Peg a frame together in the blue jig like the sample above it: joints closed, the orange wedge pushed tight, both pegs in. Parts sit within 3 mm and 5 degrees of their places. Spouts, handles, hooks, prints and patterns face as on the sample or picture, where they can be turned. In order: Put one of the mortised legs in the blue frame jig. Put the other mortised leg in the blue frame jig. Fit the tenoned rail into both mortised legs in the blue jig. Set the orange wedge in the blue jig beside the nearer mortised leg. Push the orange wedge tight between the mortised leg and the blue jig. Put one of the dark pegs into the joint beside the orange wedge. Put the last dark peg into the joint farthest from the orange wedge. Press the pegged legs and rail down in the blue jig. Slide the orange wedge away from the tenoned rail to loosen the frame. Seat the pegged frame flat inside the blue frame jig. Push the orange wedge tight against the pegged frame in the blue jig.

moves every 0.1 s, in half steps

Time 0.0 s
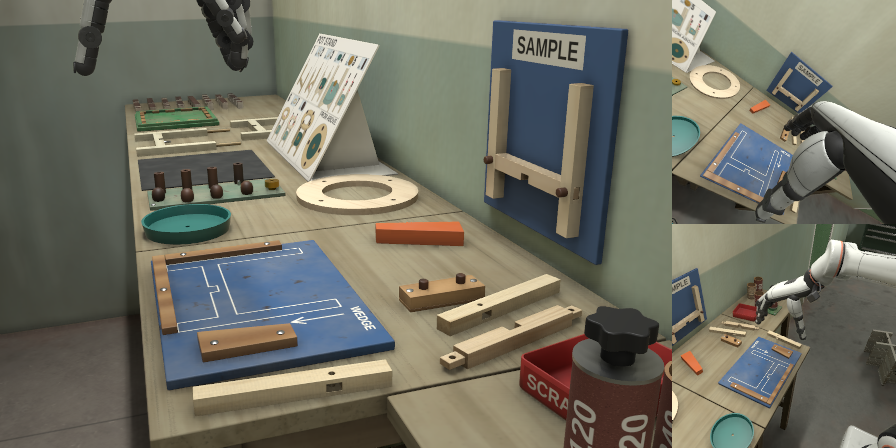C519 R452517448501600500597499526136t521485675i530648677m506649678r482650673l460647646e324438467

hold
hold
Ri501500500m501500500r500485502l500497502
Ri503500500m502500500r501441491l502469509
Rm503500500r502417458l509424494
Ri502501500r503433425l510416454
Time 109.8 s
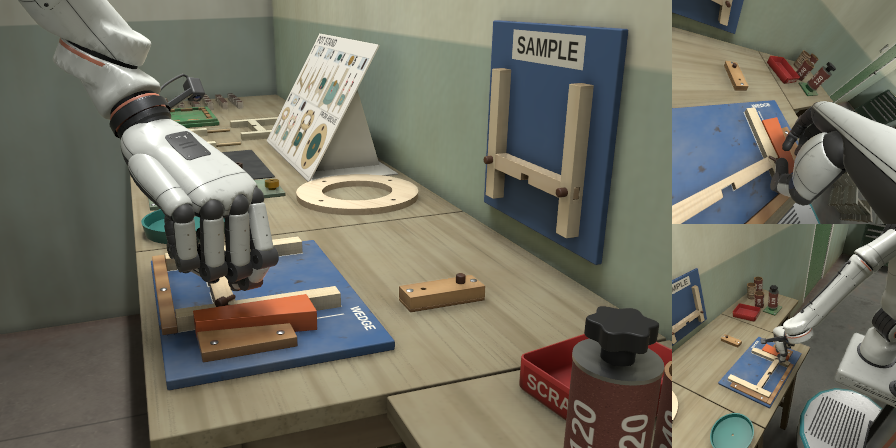C519 R468579427500600500581500441006t525547655i525587657m509562603r486557593l469556583e403442377

Rl501499501
Rm500500502
hold
R500500498498494500500t500501499i500498499m500500501
R500504500496486497500t500504498i501495498m500500498r500500498l500500499
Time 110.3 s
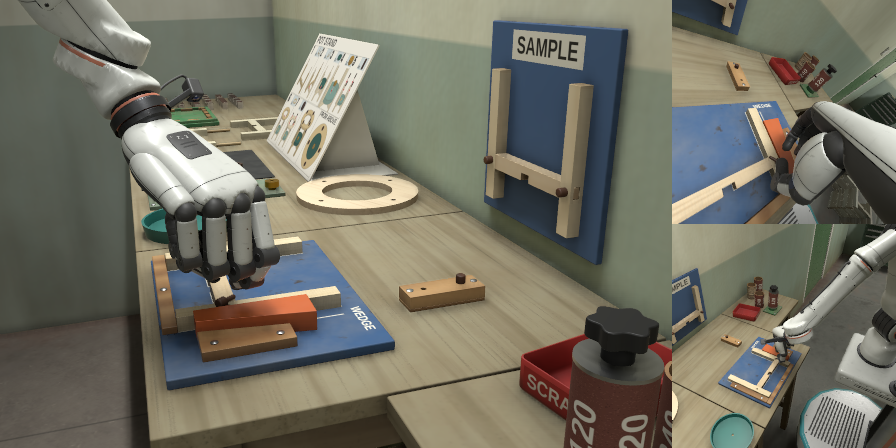C519 R468579427501600499582499443005t525547654i525586656m509562605r486557594l470555584e403442377

R500506502497480495500t500501499i500498499m500500501r500500499l500501500
R500506502497476493500t500504499i500496499m500500498r500501498l500501498
R500506502499476494500t500500501i500501501m500500501r500500501l500500501
R500506502499476494500t500501500i500498500r500500501l500499500
R502506502497478493500t500499501i500501501l500499501
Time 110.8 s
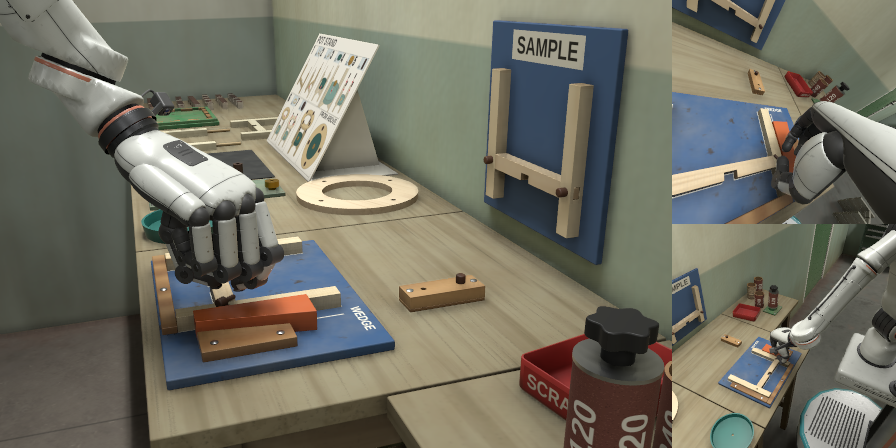C519 R469581428507600497593493463001t525550654i526583656m509562605r486557593l469555584e401442376

R500506502497480493500
R500504502499484494500l501500501
hold
hold
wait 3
R501498496
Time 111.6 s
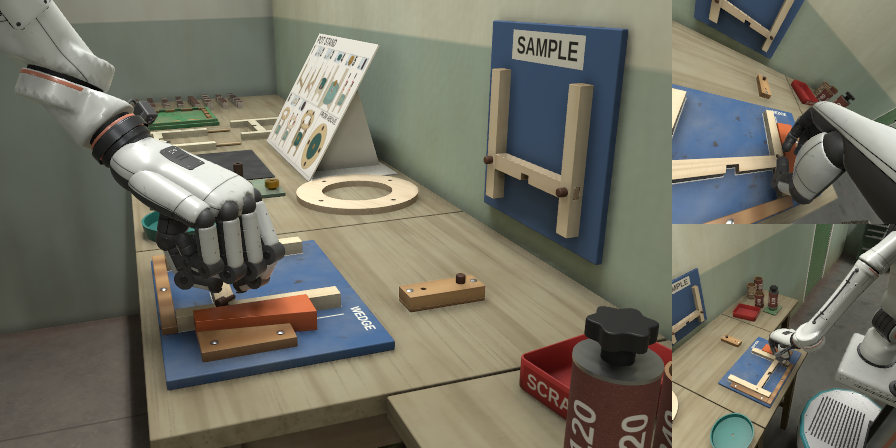C519 R469582429510599497595489471002t525550654i526584657m509562605r486557594l470555585e401442376

R503498496
hold
hold
hold
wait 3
R498512498503498505500
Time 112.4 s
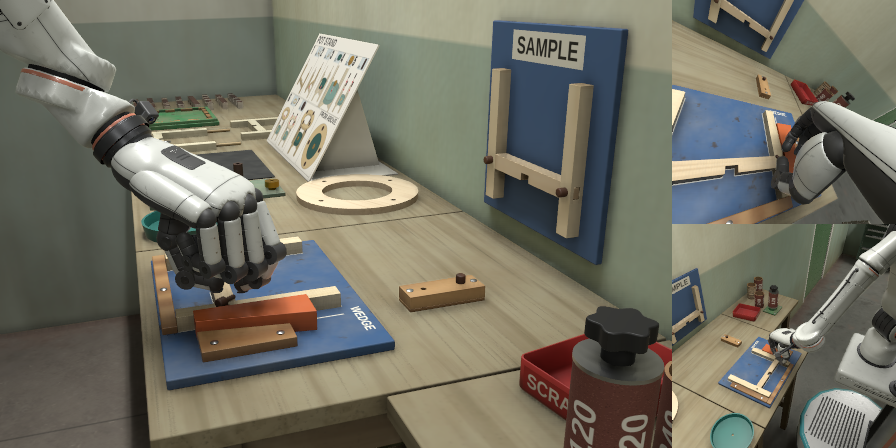C519 R469582429510599497595490472002t525550654i526584657m509562605r486557594l470555585e401442376

R498522498504498509500
R498516498
hold
R498500498i499501500
hold
hold
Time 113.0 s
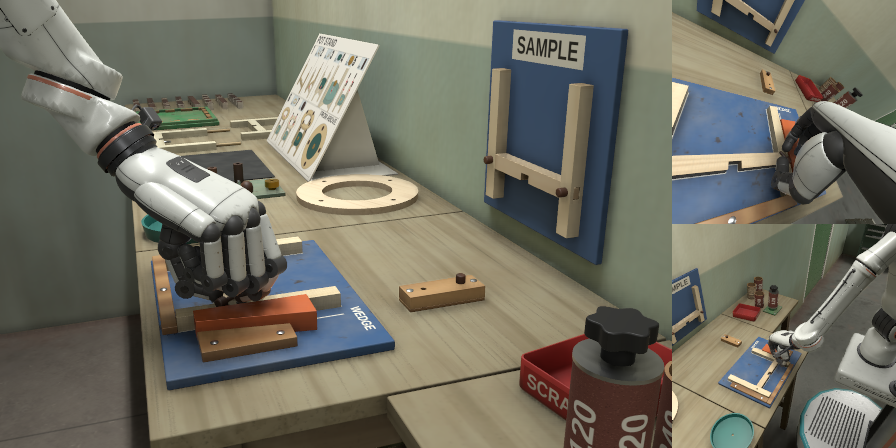C519 R469585429506600499596494472002t525549654i525584656m509562605r486557594l470555585e402442377

R500502498
R500504498500502502500
R500506498
R500498498500500500500i500501501
Rt500499501
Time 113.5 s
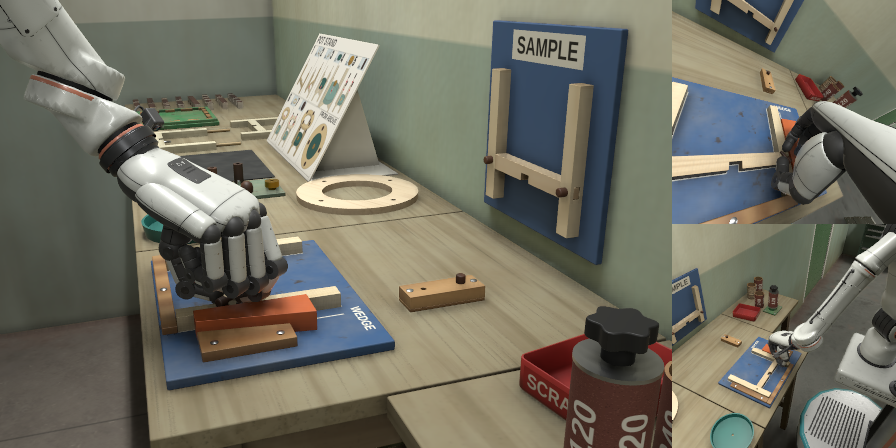C519 R469585429506600498596494472002t525549654i525584656m509562605r486557594l470555585e402442377

hold
hold
hold
Ri499501501
Rt500504500i500497501
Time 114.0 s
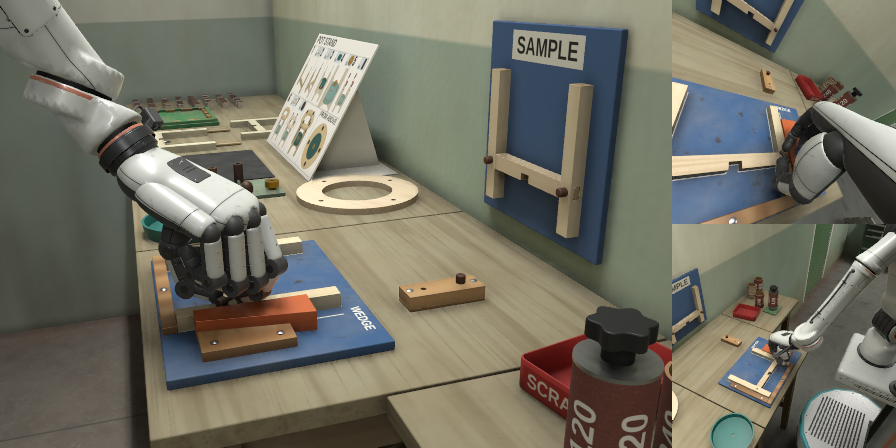C519 R469585429506600498596494472003t525549655i525584657m509562605r486557594l470555585e402442377

R499500496t500505500i501495500
R499500496t500505500i501494500
Rt500504500i501494500
R500498498i500495500
Rt500499499i500499499
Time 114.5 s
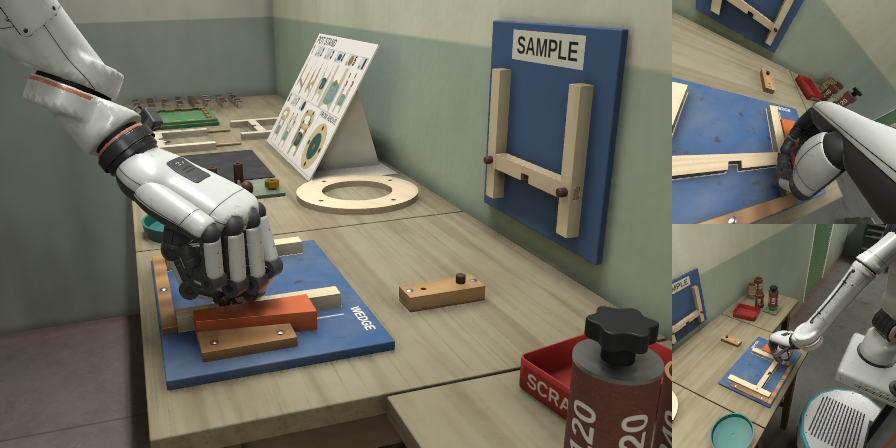C519 R469585429506600498596494472000t525555655i527577657m509562605r486557594l470555585e402442377

Rt500501498i500499498m500500497r500500497l500501497
Rt500500499i500500499m500500495r500500496l501500496
Rt500502500i500499500r500500496l501500496
Rm500500496r500501496l500501497
Rm500500497
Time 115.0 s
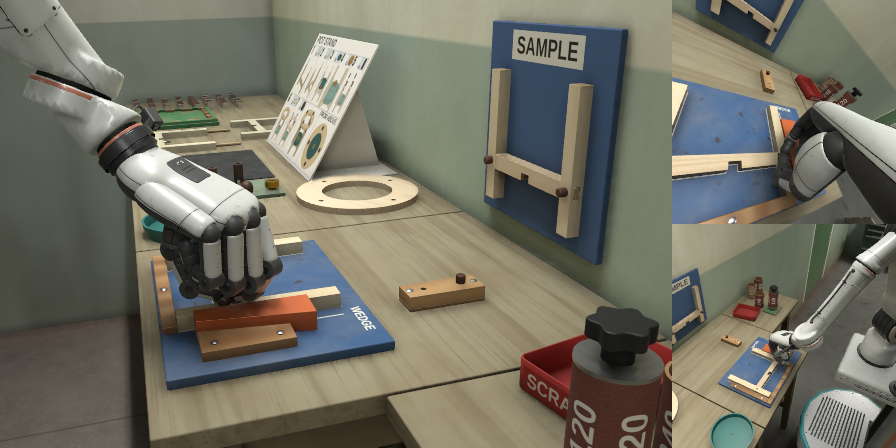C519 R469585429506600498596494472000t525555654i527576656m509562600r486557589l470556580e402442377

Ri500498499r499501498l500501498
hold
Rm500500499r500501499
hold
hold
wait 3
